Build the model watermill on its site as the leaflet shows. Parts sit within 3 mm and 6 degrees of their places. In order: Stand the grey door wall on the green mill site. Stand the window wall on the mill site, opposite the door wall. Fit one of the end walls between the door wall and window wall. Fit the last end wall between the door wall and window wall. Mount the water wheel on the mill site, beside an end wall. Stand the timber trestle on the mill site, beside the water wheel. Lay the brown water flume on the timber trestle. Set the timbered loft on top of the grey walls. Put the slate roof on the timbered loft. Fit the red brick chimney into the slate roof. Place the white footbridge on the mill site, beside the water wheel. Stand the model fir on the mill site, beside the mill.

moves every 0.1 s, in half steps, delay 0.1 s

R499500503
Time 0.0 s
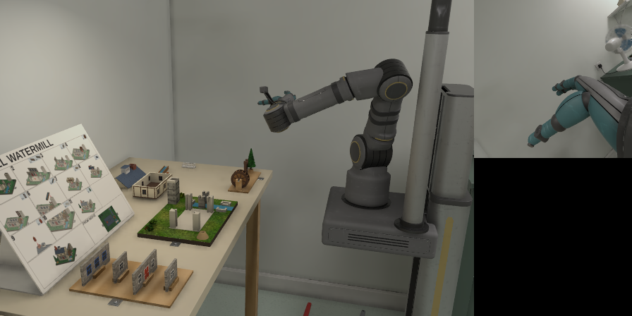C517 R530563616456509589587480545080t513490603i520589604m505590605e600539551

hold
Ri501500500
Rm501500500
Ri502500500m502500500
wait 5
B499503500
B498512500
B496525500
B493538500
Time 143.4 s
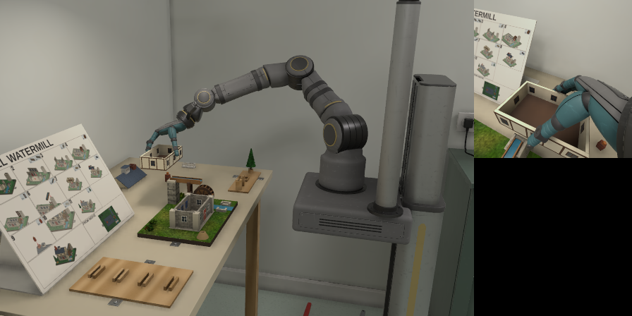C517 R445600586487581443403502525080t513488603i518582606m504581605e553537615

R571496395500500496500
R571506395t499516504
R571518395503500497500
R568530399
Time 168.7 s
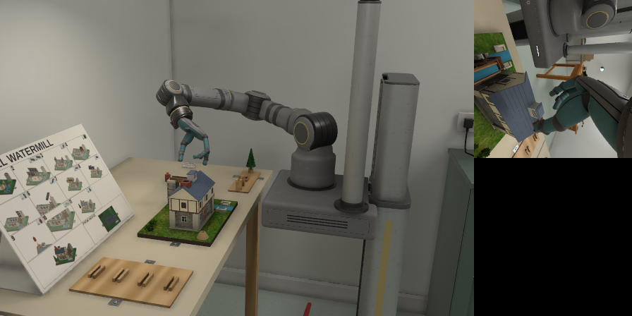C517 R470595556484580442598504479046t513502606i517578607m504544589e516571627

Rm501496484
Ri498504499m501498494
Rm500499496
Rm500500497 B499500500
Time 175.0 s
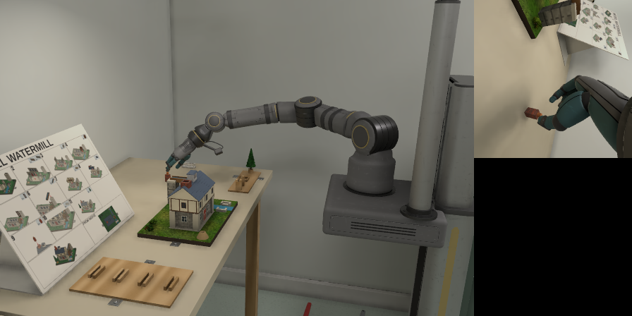C517 R445627627453580538437500423019t513517605i513561605m505536563e558576618

R477536517
R479532516
R484528514
R491518509
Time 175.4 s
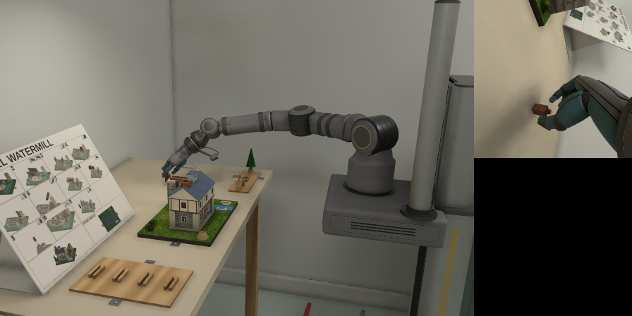C517 R441633629453580538437500423019t513517605i513561605m505536563e554581615

hold
R499500503
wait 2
Rt500503500i500497500
Rt500505500i500495500
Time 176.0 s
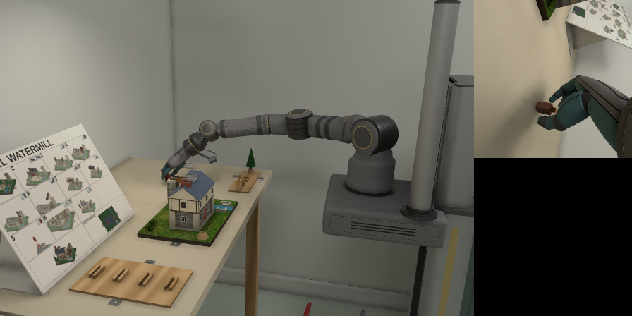C517 R440635630453580538437500423019t513517605i513561605m505536563e551583613

Rt500505500
Rt500505500i500495500
Rt500504500i500495500
Rt500504500i500495500
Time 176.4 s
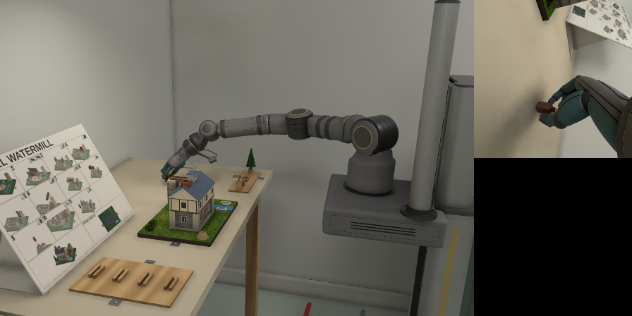C517 R440634630453580538437500423010t513523605i513556605m505536563e551583613

Rt500504500i500495500
Rt499505500i500495500
Rt499505500i500495500
Rt500501499i500498499
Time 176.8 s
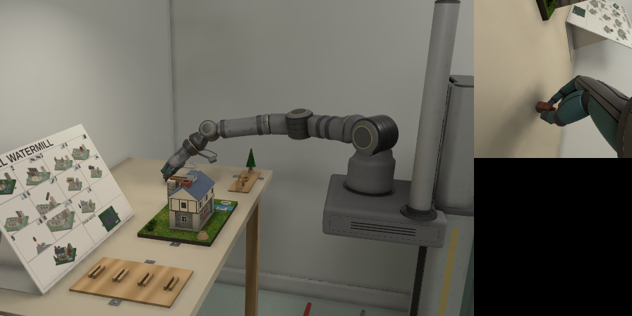C517 R440634630453580538437500423004t513527605i513551606m505536563e551583613

Rt501505498i501494498m500500498
Rt502509496i502490496m500500497
R500496500t501510497
R501482497500502500500m500500497
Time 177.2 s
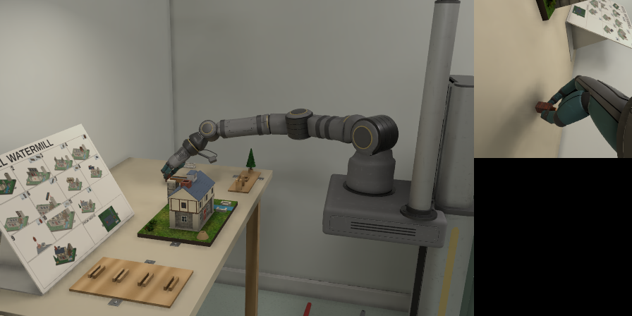C517 R440634630453580538437500423003t513527604i513550605m505537561e551583613

R502460490500504500500m500500497
R508436465500514500500
R516424438502524499500m500500497
R523422410500534500500
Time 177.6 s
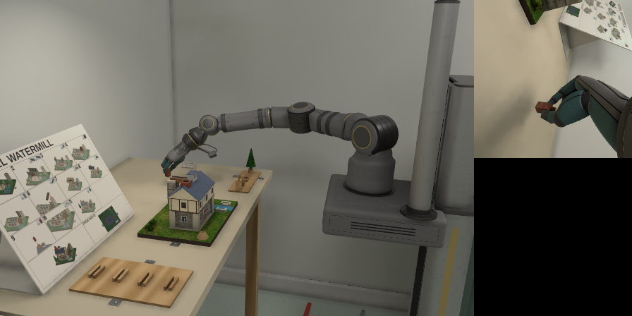C517 R441627627455580540433500426003t513527604i514549605m505537558e553578615

R529428395500540500500e507326438
R532436387497542499500m500500498e495324386
R533438384497544499500e490342347
R534436386498546501500e497374339
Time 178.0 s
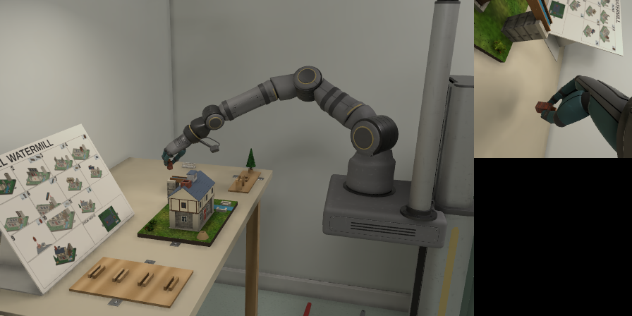C517 R446615609466580550418501443003t513527604i514549605m505537555e555550607

R534434386499546503500t502509497m500501498e508412358
R533440384499546503500
R532446382498546501500
R531452379500546500500
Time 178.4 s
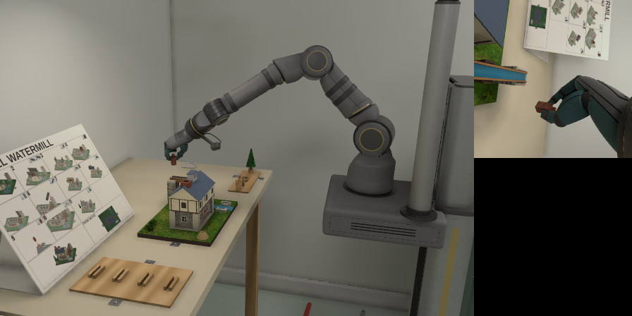C517 R452604589479579557406499466003t514528604i514549605m505538553e555532581

R532454376500544500500
R533458375500544500500
R533460375500542500500
R533466375500544500500
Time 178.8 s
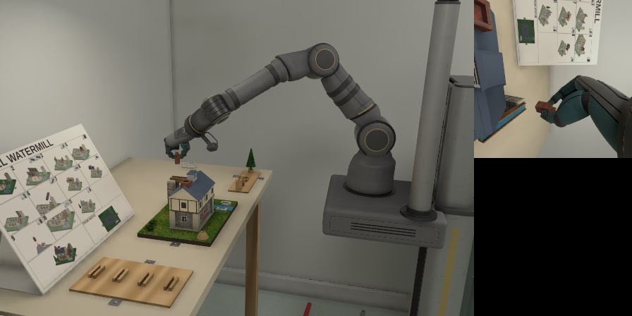C517 R458597567494580560400499492003t514528604i514549605m505538553e556529569

R533474375502542499500
R533486380500540500500
R531498389502534499500
R525514419500524500500
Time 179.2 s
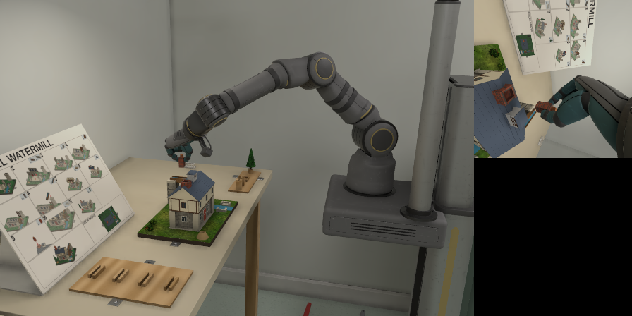C517 R464593545509580560401499517003t514528604i514549605m505538553e551534557

R516524449
R508520479
R502510495
hold
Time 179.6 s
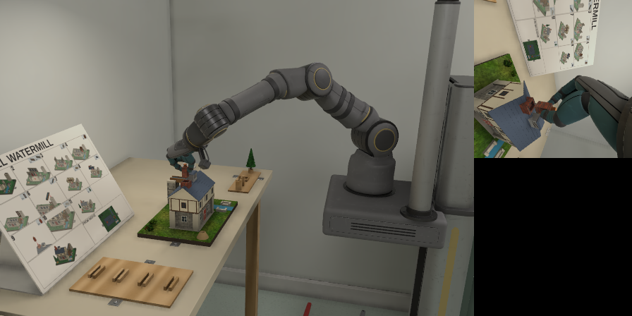C517 R466596535514579559403499525003t514528604i514549605m505538553e548540549

hold
hold
R502506504499498498500
R502512504498498496500
R502518504
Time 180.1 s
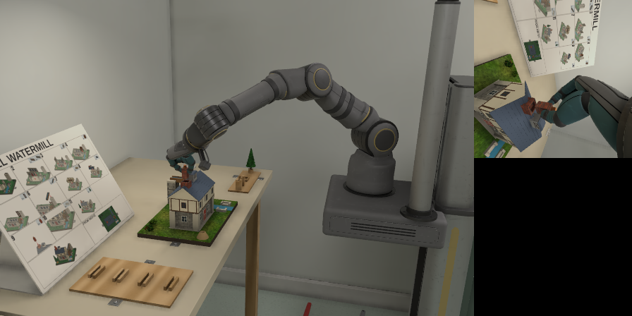C517 R466597535514579559403499524003t514528604i514549605m505538553e548541549

R501516502
R501516502
R501514502
hold
